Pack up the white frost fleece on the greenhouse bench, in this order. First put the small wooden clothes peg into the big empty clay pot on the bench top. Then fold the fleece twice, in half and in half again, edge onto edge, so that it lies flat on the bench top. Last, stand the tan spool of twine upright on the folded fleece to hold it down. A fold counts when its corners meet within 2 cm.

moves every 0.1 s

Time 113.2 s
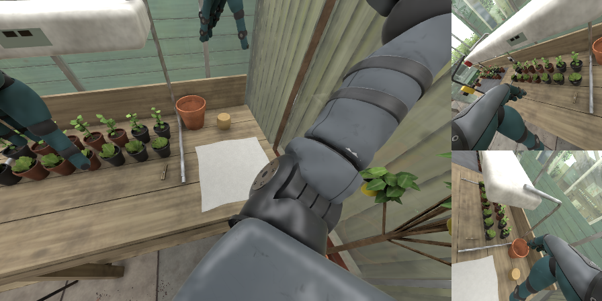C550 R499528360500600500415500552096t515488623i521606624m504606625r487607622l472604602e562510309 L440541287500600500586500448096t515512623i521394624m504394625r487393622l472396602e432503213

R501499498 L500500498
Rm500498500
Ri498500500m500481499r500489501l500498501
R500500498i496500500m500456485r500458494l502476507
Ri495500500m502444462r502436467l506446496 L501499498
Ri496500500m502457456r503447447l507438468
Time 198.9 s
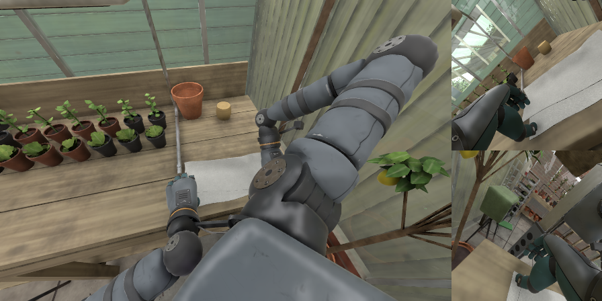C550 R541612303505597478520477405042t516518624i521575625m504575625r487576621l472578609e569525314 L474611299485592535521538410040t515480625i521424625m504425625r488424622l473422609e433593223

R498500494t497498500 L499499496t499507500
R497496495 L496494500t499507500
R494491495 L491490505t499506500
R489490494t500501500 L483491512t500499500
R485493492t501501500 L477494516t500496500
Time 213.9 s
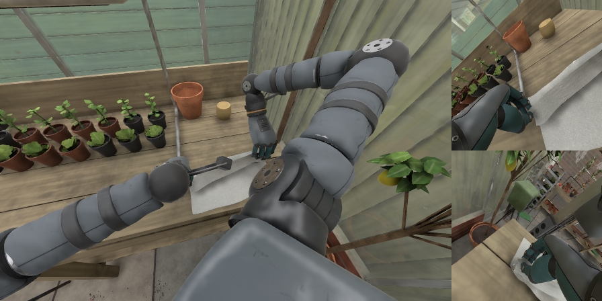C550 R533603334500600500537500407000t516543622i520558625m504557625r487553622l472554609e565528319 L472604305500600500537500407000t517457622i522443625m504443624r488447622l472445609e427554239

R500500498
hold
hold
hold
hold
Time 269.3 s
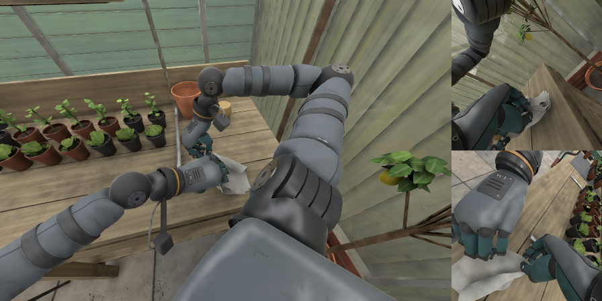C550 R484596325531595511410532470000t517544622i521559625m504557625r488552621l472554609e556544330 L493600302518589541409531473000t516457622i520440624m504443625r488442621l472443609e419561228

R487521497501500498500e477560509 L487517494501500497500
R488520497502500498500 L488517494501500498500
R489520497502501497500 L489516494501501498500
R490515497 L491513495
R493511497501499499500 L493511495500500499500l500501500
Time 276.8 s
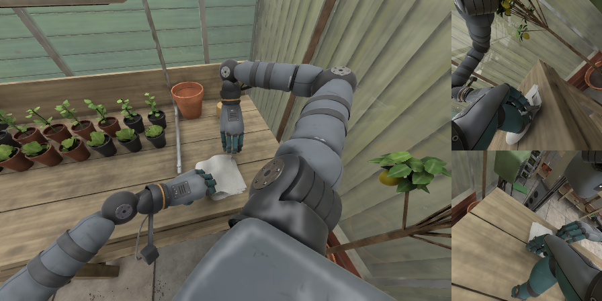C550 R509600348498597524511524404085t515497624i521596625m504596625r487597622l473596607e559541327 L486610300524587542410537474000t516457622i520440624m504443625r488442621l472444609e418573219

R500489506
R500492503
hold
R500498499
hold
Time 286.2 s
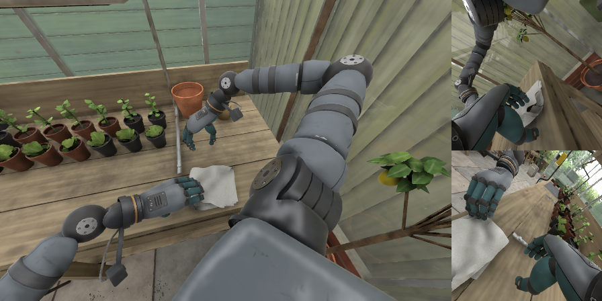C550 R480599339500600501405500468050t515514624i521580625m504579625r487580622l473582609e561535325 L474609292524587542410537475056t515489624i521418625m504418625r488417622l473415609e414574208

L494495498500500501500
L494490498498498504500
L494484497497496508500
L492478496495494512500
L490474495492492514500e493450508
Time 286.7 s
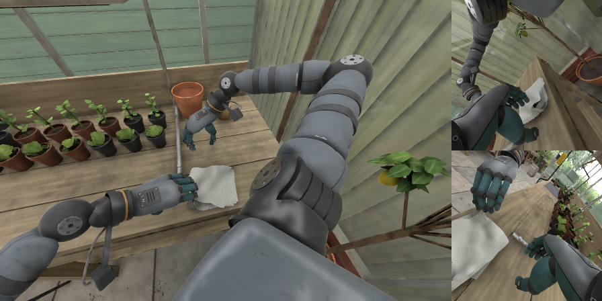C550 R480599339500600501405500468050t515514624i521580625m504579625r487580622l473582609e561535325 L469602291511591539409525468055t515488624i521418625m504418625r488417622l473415609e411563209

L489474494490491514500e497448510
L487478493490491512500
L488485493492492508500
L492490495495495505500
L496495497497498502500
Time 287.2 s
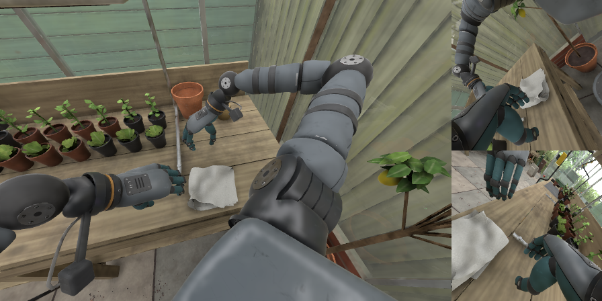C550 R480599339500600501405500468050t515514624i521580625m504579625r487580622l473582609e561535325 L462592288488596524412501453055t515488624i521418625m504418625r488417622l473415609e411543211

L499498498
hold
hold
Lt505498501i500496500m500499500
Lt529484499i501481498m500488502r500496500l500499500
Lt550460487i503462490m500463499r499480499l497492498
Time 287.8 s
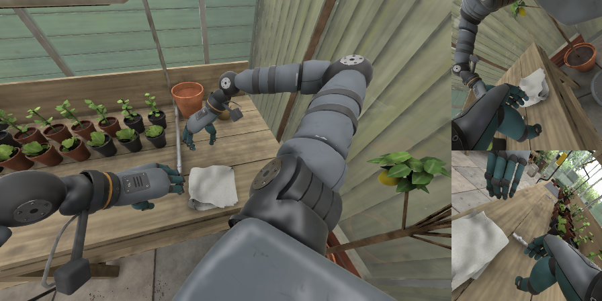C550 R480600339500600501405500468050t515514624i521580625m504579625r487580622l473582609e561536325 L462592288488597523412500452057t531482625i522407625m504412627r488415622l473415609e411543211

Lt550439469i504453480m500442486r497457491l492478491
Lt523429456i504461478m500448480r496452484l490471484
Lt492441459i503475481r496464482l491473481
Lt483465476m500488490
Lt488488493i499499499m500497497
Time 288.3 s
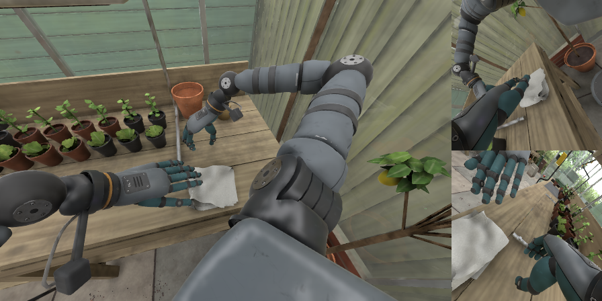C550 R480600339500600501405500468050t515514624i521580625m504579625r487580622l473582609e561535325 L462592288488597523412500452028t560399575i526358599m504352607r483362604l461381589e411543211

Lt498506505i493522518m500521513r500507505l499499499
Lt494522512i490555529m500569516r502546517l501517511
Lt484535512i493581523m501598483r506587497l510560512
Lt470544502i497573508m502580456r507587461l516578483
Lt471538494i501544498m502539453r505553446l513560462
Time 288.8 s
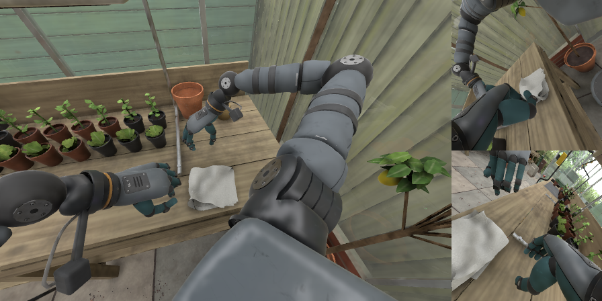C550 R480600339500600501405500468050t515514624i521580625m504579625r487580622l473582609e561535325 L462592288488597523412500452000t537437587i516442627m505454589r489455591l470452591e411543211

Lt480523495i501516497m501508476r502515462l509526463
Lt490510496i500503499m501501492l504503483
Lt496502497i500503499r500500497l502500494
R502500497t500494500i500505500m500506500r500506500l500505500 L503502498502501499500t498502498i500502499l501500496
R503500494t500489500i500510500m500511500r500510500l500510499 L506505496504502498500l500500497
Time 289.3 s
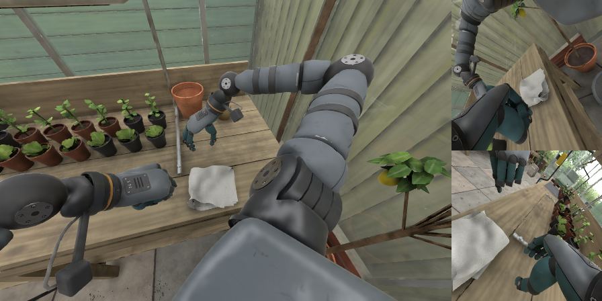C550 R480600339500600501405500468055t515512624i521582625m504582625r487583622l473585609e561535325 L463592288489596525412502453000t523455582i517452625m506456574r490460567l478461561e411543211

R505501489499499501500t500490500 L512509492508504495500t498502498
R508502484499498502500i500506500l500505499 L519514488514507492500i500502500
R510503480499498503500r500502500 L525519487517509491500i500503499
R511505478499498502500 L527523488516510491500i500502499
R510508479499499502500 L526524493513508492500i500499500
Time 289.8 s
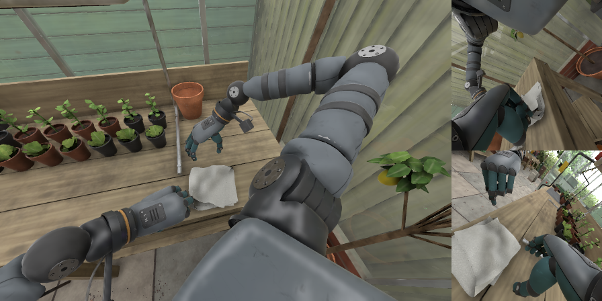C550 R485602330496600499406496465071t515503624i521590626m504590625r487590622l473592608e565530321 L475602284509587549408526470000t521456581i518454623m506456574r490460566l478461560e409559203

R508511480499499501500 L523524501509505494500i500500501e506528502
R507513483 L518522507505503497500i500501500
R505514487 L512519509i500501500
R503511491 L507514508i500499500
R502507494 L503508506i500498501
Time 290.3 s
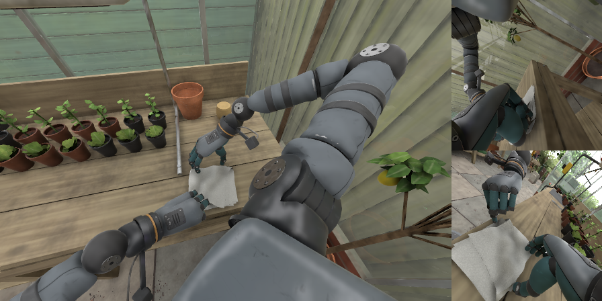C550 R487609323496600498407495464072t515503624i521590626m504590625r487590622l473592608e566529319 L482612288514583554408531476000t521456580i518454624m506456574r490460566l478461560e412570207

L501504503
hold
R500500499
hold
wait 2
R500501501501500501500 L500499501
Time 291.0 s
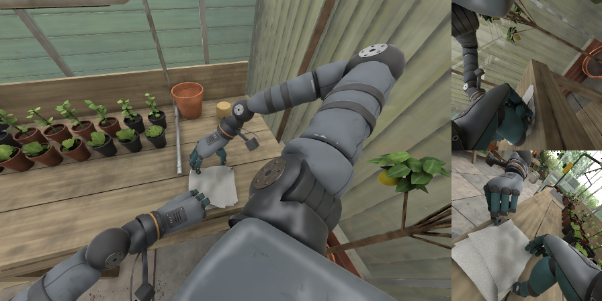C550 R488610323496600498407495464072t515503624i521590626m504590625r487590622l473592608e566530319 L482613289514583554408531476000t521456580i518453624m506456574r490460566l478461560e413571208

R499504503 L501499504
R499506502 L501499505
R500506499500499500500 L501500506
R501504496 L501500505
R501503494 L501500503
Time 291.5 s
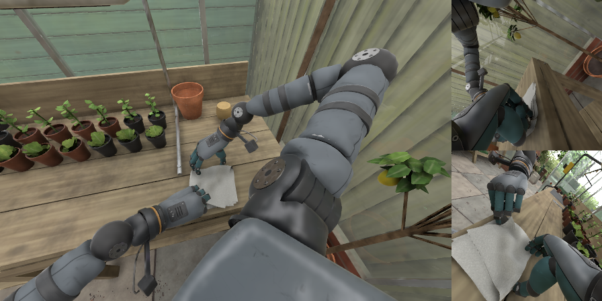C550 R487612324495600498407495464072t515503624i521590626m504590625r487590622l473592608e565531321 L483613292514583554408531475000t521456580i518453624m506456574r490460566l478461560e414571210

R501504495 L500501501
R501505498 L500503499
R501504499
Rt500498500i500502500m500502500r500502500l500502499 L500502499i499499500
R500503498 L500502498
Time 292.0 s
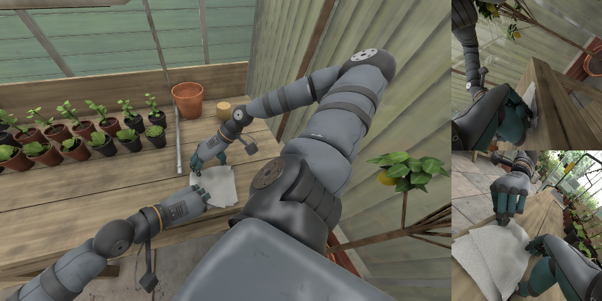C550 R487613323495600499407495464072t515504624i521590625m504590625r487591622l473592608e565532321 L482614293514583554408531476000t521456580i517452625m506456574r490460566l478461560e414572211

R499503497500498500500t500497500i500503500m501503500r500502500 L500501496
R498503497500497500500t500494500i501505500m501505500r500503500l500502499 L499501495
R498503497500497500500t500496500r500502500l500500501 L499501495i500502500
R499503496500496500500t500492500i501508499m500508500r500505500l500502499 L499500494i500503499
R498503496500496500500t500494500i500506499m500506500r500503500 L499500494
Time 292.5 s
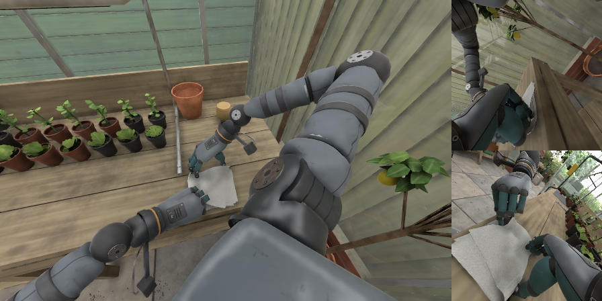C550 R486614322496600499409496459080t515500624i521595626m504595625r487595622l472594607e564533322 L482614291514583554408531476000t521456580i517451625m506456574r490460566l478461560e413572209

R498503496500497500500t500490499i500509499m500510500r500506500l500506497 L499501494
R499503496500497500500m500507500r500503500l499506497 L499501494
R499503496500497500500t499488497i500509498m500510499r500506500l499506497 L499500494i500499500
R499503496500497500500i500503500m500503500l499506497 L499500495
R499502497t500490496i500501500r500505500 L499501495
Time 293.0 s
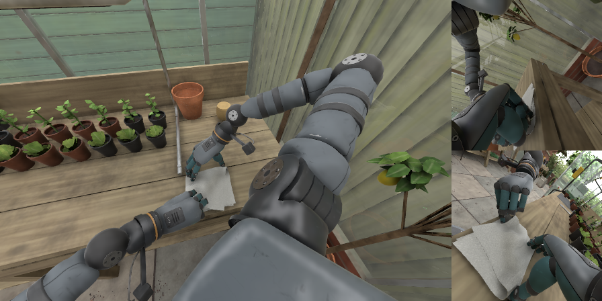C550 R485614321497600499411497455096t515490623i521607624m504607625r487602622l473596606e563534324 L481614289514583554408531476000t521456580i517454624m506456574r490460566l478461560e413572207

R499501497499499501500i500498501m500498500l499506497
Rt500496498i500498501m500498500l499505498 L500500497
R500500498500499500500t500503502i500498501
R500496498t500505503 L501496496
R500490498t500506503i500498501 L501492494
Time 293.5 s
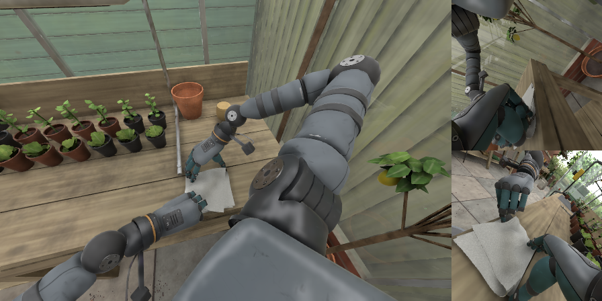C550 R485614320496600498412496453096t515486622i521604625m504604625r487605622l472603603e563535323 L481613288514583554408531475000t521456580i518454624m506456574r490460566l478461560e413572205

R500483500 L501485490i500499500
R500479502t500503501i500498500m500496500r500498500 L501480486i500499500e494486492
R499484506500502500500t500507501i500493500m500491500r500493500l501495503 L500484489499499500500e495486495
R498491510500503500500t500512501i500488500m500487500r500489500l501493504 L497490494497498501500i500499500
R495493519501505499500t500513500i500490500m500489500r500489500 L493489496495498502500
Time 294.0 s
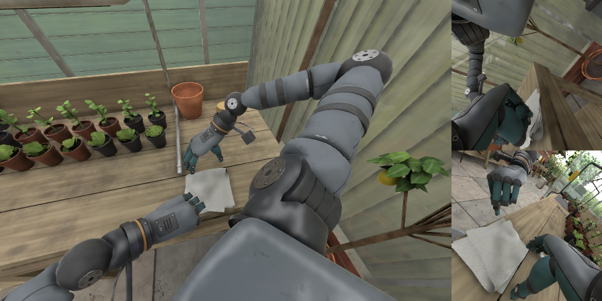C550 R484605323496600498411496455085t515496625i521595626m504596625r487599622l472599605e564533322 L480606283512584552408530473000t521457581i518455623m506456574r490460566l478461560e410565203

R493491527501507498500t500503500i500499500m500499500l500493503 L490485494493497502500
R493489529501507498500t500510500i500496500m500497500r500495500l500495502 L489483493492497503500i500499500
R493488527501507499500t500502500i500498500 L490484493492497503500
R495491521501505499500t500509500i500496500 L492488494494497502500
R498495513500503499500t500498500i501500500 L495492496496498501500
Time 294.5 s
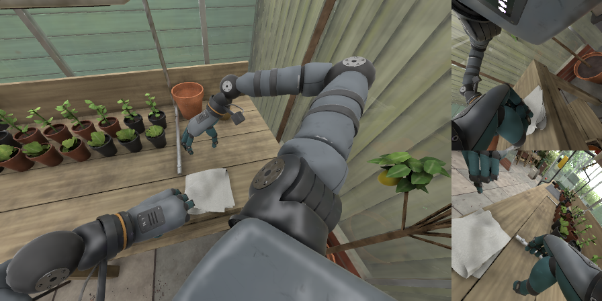C550 R480600338499600500406499466068t515506625i521589625m504590625r487590622l473590609e562536325 L474598280506591541409522465000t521457581i518456623m506456574r490460566l478461560e409556202

R499497505i501500500
R500499500501501500500 Li500499500
hold
Ri499500500
Lt500499500i499495502
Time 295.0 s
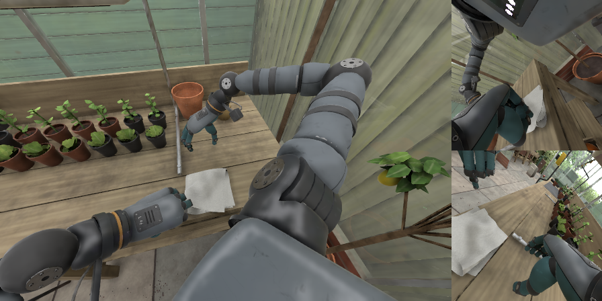C550 R480600340500600500405500468070t515504625i522589625m504589625r487590622l473590609e561537325 L474597280505592539409521464000t521457581i518456623m506456574r490460566l478461560e409555202

Lt500499507i498487504m500500504
Lt498507528i498473505m499497520r500501513l501502505
Lt496531542i501456503m498475542r499493537l501499526
Lt495549536i502451498m498452545r497456554l497475546
Lt496549517i505463496m499442530r497439543l493440539
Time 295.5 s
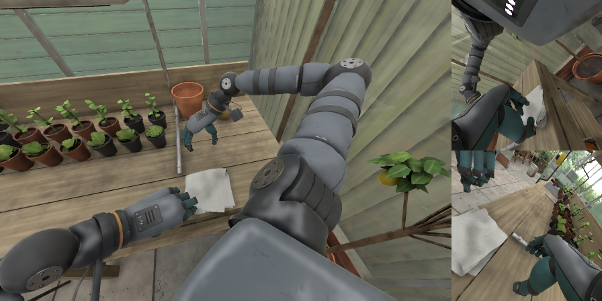C550 R480600340500600500405500468070t515504625i521589625m504589625r487590622l473590609e561537325 L474597280505592539409521464040t517481622i517414629m504437615r489453603l478461586e409555202

Lt498529502i504480496r499446519l493441520
Lt499513497m500479501l497460498
Lr500486498l501485494
Li500498499l501492496
hold
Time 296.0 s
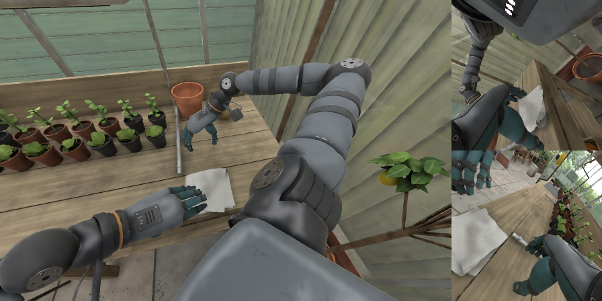C550 R480600340500600500405500468070t515504625i521589625m504589625r487590622l473590609e561537325 L474597280505592540409521464096t515512623i521396625m504394626r488395622l473401605e409555202

Ll499494497
hold
hold
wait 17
L502500500499500501500t500491502i500501500m500503500r500504500l500503502
L505502502498500501500t500486502i500507500m500509500r500509500l501507504
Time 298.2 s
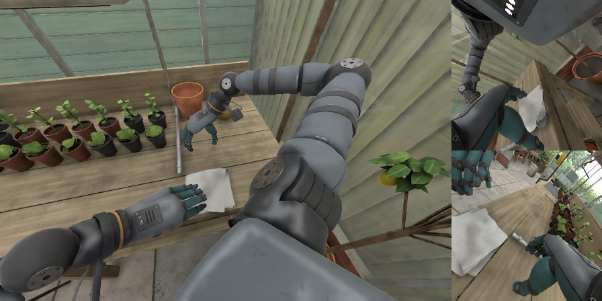C550 R480600340500600500405500468070t515504625i521589625m504589625r487590622l473590609e561537325 L474597280505592539409520464096t515511623i521399626m504395626r487394622l472396602e409554203

L508504504497500501500t500484501i500509500m500511500r500511499l501509505
L512505507495499501500t500488500i500506499m500511500r500510499l501509504
L514506509494499501500t500491500i500507499m500511500r500511500l500510504
L516506509494500502500t500496500i500509500m500511500r500511500l500508503
L516507509494500502500t500496500i500500499m500500499r500505500l500504501
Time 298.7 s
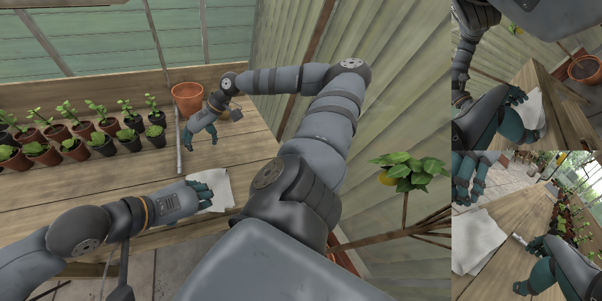C550 R480600339500600500405500468070t515504625i521589625m504589625r487590622l473590609e561537325 L480600284502595530409514461065t515492625i521412626m504412626r487411622l472410609e412553214

L516507510494499502500t500489499i500502500m500499499r500503500l500502500e511496527
L514507509494499502500t500498500i500503500m500503500r500502500l500503500e511497524
L512508507495500501500t500497500m500505500e511498521
Re498500501 L508510504497500500500t500504500i500501500m500502500e508502513
L505510502499500500500t500501500i500500499m499500500r500501500
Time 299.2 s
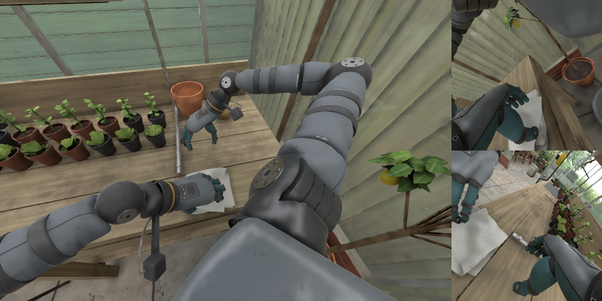C550 R480599339500600500405500468070t515504625i521589625m504589625r487590622l473590609e561536325 L487605289500598519409508460056t515487625i521416626m504415625r488416621l472414609e417551226

L502509500t500502500i500501500m500502500
L501509498500500500500
L501506498t500501500
L500503499
L500501499
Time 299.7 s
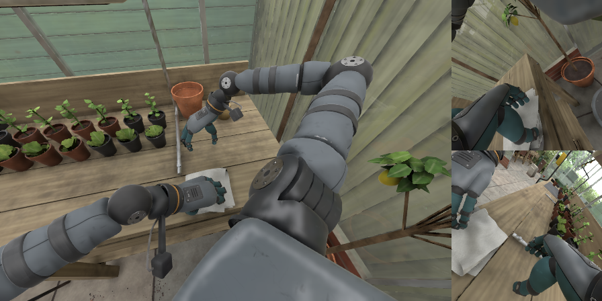C550 R480599339500600500405500468070t515504625i521589625m504589625r487590622l473590609e561536325 L487609289500598519409508460057t515489624i521417626m504417625r488416622l472414609e418554227

hold
L500503500500501500500
L500507501
L500508501500501500500
L500506500
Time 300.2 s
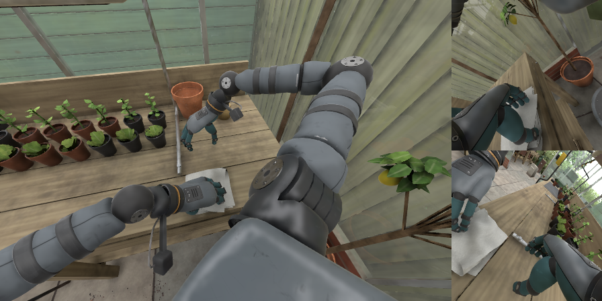C550 R480599339500600500405500468070t515504625i521589625m504589625r487590622l473590609e561536325 L487612290500598519408508461057t515489624i521417626m504417625r488416622l472414609e418556227

L500504500
L500503499
L500503499
L500503499t500502500i500498500m500498500r500498500l500498500
L500503500
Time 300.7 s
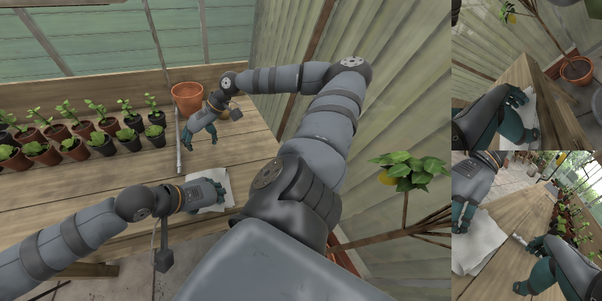C550 R480599340500600500405500468070t515504625i521589625m504589625r487590622l473590609e561536325 L487612290500598519408507461058t515490624i521417626m504417625r488416622l472414609e418556228

L501503500500500500500t501504500i500497500m500497500r500497500l500497500
L502503500500499501500t500505500i500497500m500497500r500497500l500498500
L502503500r500498500
L502503500500499500500t500507500i500495500m500496500r500496500l500497499
L502503500500499500500i500496500m500498500r500498500l500498499
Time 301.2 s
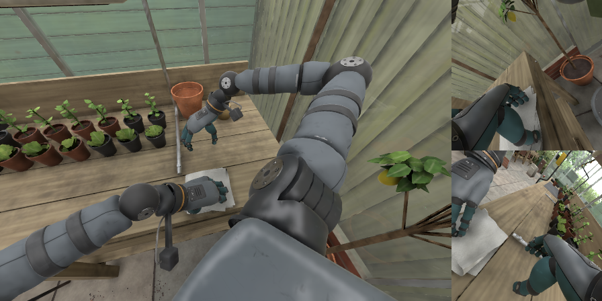C550 R480599340500600500405500468070t515504625i521589625m504589625r487590622l473590609e561536325 L488613291498598518409506459067t515495624i521413626m504412625r488412622l472410609e419555230

L502503500500499500500t500509500i500493500m500495500r500495500l500496498
L502503500500499500500t500507500m500497500r500498500l500498499
L502503500500499500500t501510499i500491499m500494500r500494500l500496498
L502503500m500496500r500496500l500496499
L501502500500499500500t501509499i501492499m500495500r500494500l500495498
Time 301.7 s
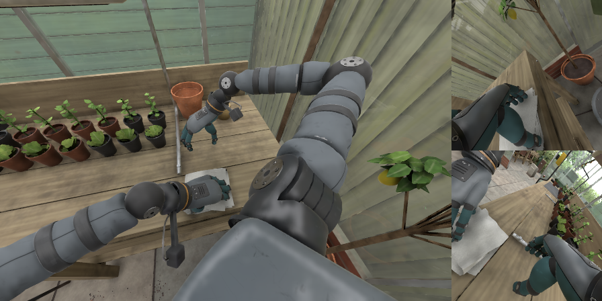C550 R480599339500600500405500468070t515504625i521589625m504589625r487590622l473590609e561536325 L490613292497598518409505458085t514504624i521403625m504406625r487405622l472405607e420555231

L501502499t502507499i500497500
L502502499t502506499m500496500r500496500l500497499
L502501499500500500500i500502501
Lt502502500
Lt502500501
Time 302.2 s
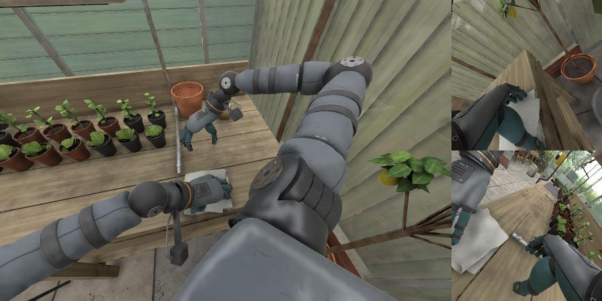C550 R480599339500600500405500468070t515504625i521589625m504589625r487590622l473590609e561536325 L490613292496598517410504457095t515511623i521400626m504401625r487400622l472401605e421555232

L500497498500499500500t502498501
L500492497500498500500t502497501
L501483495t500494502i500501500m500501500r500505500l500503501
L500477493501499499500t499488503i500504501m500503501
L496482493500498500500t499498500i500500499m500499500r500499500l500498499
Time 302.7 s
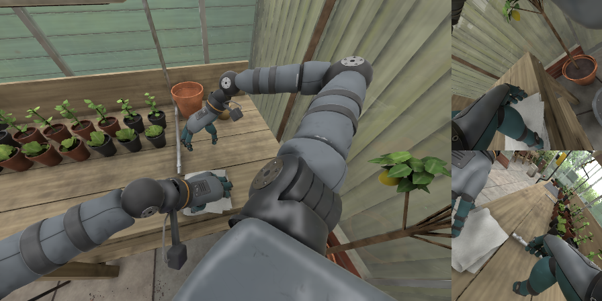C550 R480599339500600500405500468070t515504625i521589625m504589625r487590622l473590609e561536325 L490606291496598518411504455088t516505625i521402626m504402625r487404622l473406607e420551231

L491489495t500497500i500501500m500501500r500501500l500499499
L485488495500499501500t500495501i500503501m500502500r500496500l499494497
L478485494501498502500t499503499i500498500m500499500
L471481492501498502500e488487478
L469479491500497502500
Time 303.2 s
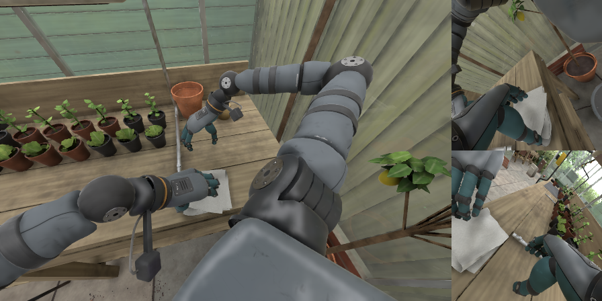C550 R480599339500600500405500468070t515504625i521589625m504589625r487590622l473590609e561536325 L480598288493598518412503452086t515503625i521402626m504401626r487400622l473404607e415545223

L471480492500497502500
L475483493500498502500
L482488495500499502500
L489493497
L495496498
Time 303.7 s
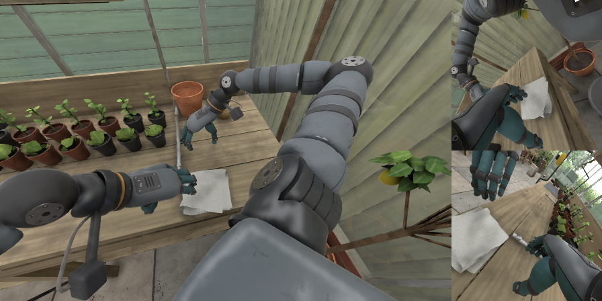C550 R480599339500600500405500468070t515504625i521589625m504589625r487590622l473590609e561536325 L468590286490598518414500450090t515506624i521401626m504401626r487400622l472404606e412542214

hold
hold
hold
L503503499t500495500i500505500m500505500r500505500l500505502
L507505500499501499500t500489500i500511500m500511500r500511500
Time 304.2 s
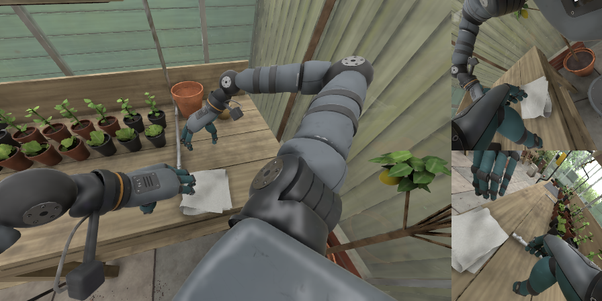C550 R480599339500600500405500468070t515504625i521589625m504589625r487590622l473590609e561536325 L468590286490598518414500450085t515503625i521404626m504403626r487403622l473407608e412542214

L512509501498503499500t500489500i500511500m500512500r500512500l500506502
L517513502498504498500t500490500i500510500m500510500r500510500l500504501
L520516502497505498500t500496500i500502500m500501500
L521517502497505498500t500499500i500501500m500502500r500501500l499498499
L522517503497505497500t501500500i500500499r500501500l499498499
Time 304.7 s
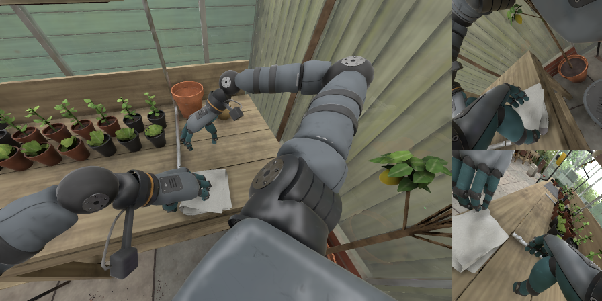C550 R480599339500600500405500468070t515504625i521589625m504589625r487590622l473590609e561536325 L478598287495599513410501457064t515493625i521413626m504413626r487414622l473416611e415547222

L521517503497505497500t501492500i500505500m500504500l499497499e510510519
L518517501498505498500t500499500i500501500m500502500l499495499
L514516501499504499500t500496500i500503501m500502500l499496498
L508515500t499502500i500499500m500500499l499497499
L503512499500500499500l499498499
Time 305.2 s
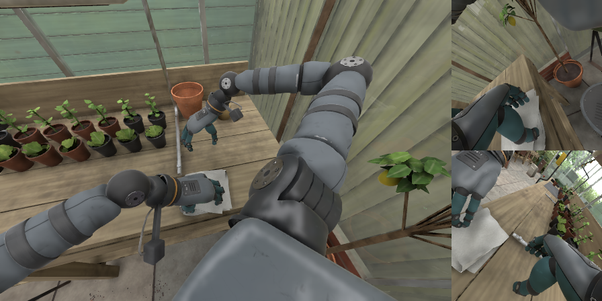C550 R480600339500600500405500468070t515504625i521589625m504589625r487590622l473590609e561536325 L486608289498600509407502463058t515489625i521416626m504416625r487415622l473416611e419553229

L501509498500500499500l499497499
L500506499m500500501
L500506500500501500500m500500501
L500507501
L500506501500501500500
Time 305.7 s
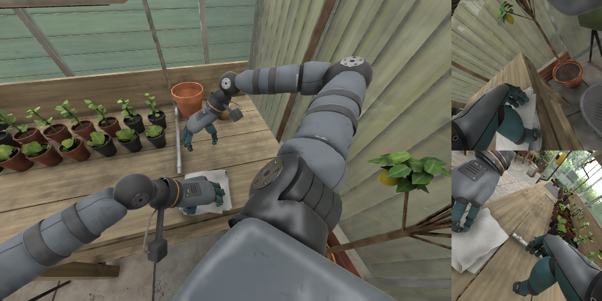C550 R480600339500600500405500468070t515504625i521589625m504589625r487590622l473590609e561536325 L486612289499600509407502464060t515490625i521416625m504416626r487415622l473416611e420556230

L500505500
L500504499
L499504499t500502500i500498500m500498500r500498500l500495499
L499505499t500503500m500497500
Li500497500
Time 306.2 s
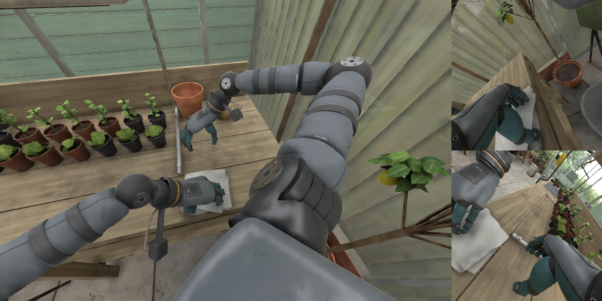C550 R480600340500600500405500468070t515504625i521589625m504589625r487590622l473590609e561536325 L486613290500600509407503465061t515491625i521415625m504414626r487413622l473413610e420558230

hold
Lt500503499
L499505498i499497500m500498499
Lt500504499i499496500
Lt500504500
Lm500501500
L500504499500500501500t501506501i500494500m500500501r500498500l499497499
L501504499
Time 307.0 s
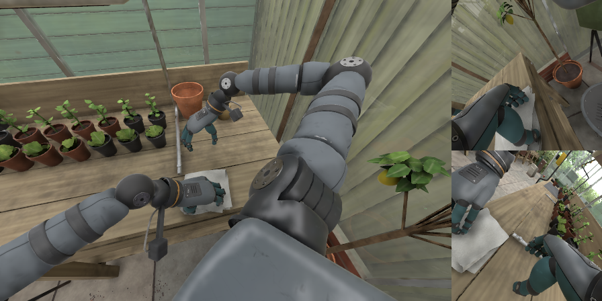C550 R480600340500600500405500468070t515504625i521589625m504589625r487590622l473590609e561536325 L486613290500600509406503465063t515492624i520415625m504413625r487413622l473412610e420558230

L501505500t501507500i500493500
L502505501500499501500t501509500i501491500m500497500r500497500l500495498
L503505501
L503505501500499501500t500511499i501490499m500493500r500496500l500494498
L503505501i501491499m500494500r500497500l499494498e504506504
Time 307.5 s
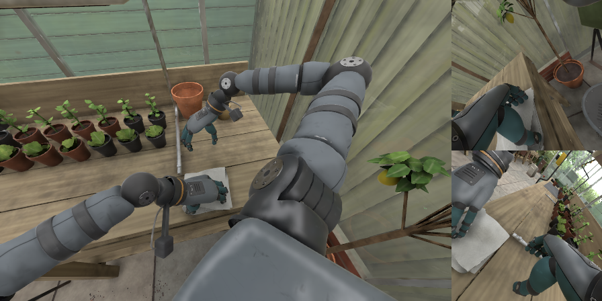C550 R480600340500600500405500468070t515504625i521589625m504589625r487590622l473590609e561536325 L488613291499600510407502464076t516499625i521407626m504409625r487409622l473410609e421557232

L503505501t499511499i501490499m500492500r500495500l499493497e504510503
L503504500499499501500t499510499i501492499m499492500r500496500e504510503
L503504500t499510499i500493499m499490500r500495500l500496498e504509503
L503504501t499510498i500494499m499489500r500495500l499494497e504509503
L503504501m500489499e504508503
